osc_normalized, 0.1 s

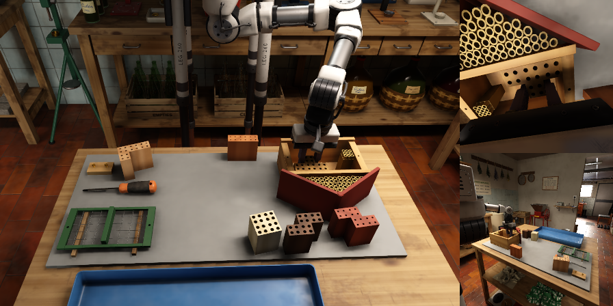R 649 219 94, -1 0 -100, 0 -100 0, 28. Base. Camera 1328 -45 754, -74 5 -67, 5 100 2

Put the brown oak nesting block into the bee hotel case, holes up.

[-0.004, 0.002, -0.007, 0.000, 0.000, 0.000, 1.00, 0.000, 0.000, 0.000]
